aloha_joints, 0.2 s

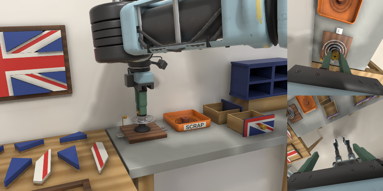R joints 131 0 -66 90 -72 112 -83, 362 60 376, 0 0 -100, 0 -100 0, 110. L joints 105 45 -86 65 86 -86 -61, 609 389 82, 0 0 -100, -99 -16 0, 24. Torso joints 434. Camera -129 503 317, 96 -16 -25, -17 -98 -4
[1.840, 0.780, -1.500, 1.129, 1.493, -1.500, -1.064, 0.22, 2.280, -0.007, -1.158, 1.567, -1.249, 1.963, -1.441, 1.00, 0.434]

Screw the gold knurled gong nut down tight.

[1.853, 0.787, -1.527, 1.140, 1.504, -1.482, -1.572, 0.00, 2.280, -0.007, -1.158, 1.568, -1.249, 1.962, -1.440, 1.00, 0.434]
